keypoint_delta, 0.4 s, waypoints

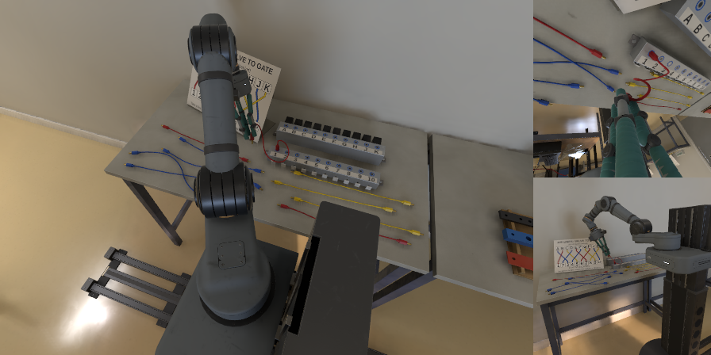R -59 644 637, 25 90 -35, 64 11 76, 18. Base. Camera 801, 0 82 57, 100 0 0

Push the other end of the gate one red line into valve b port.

R526488533511517553494504521
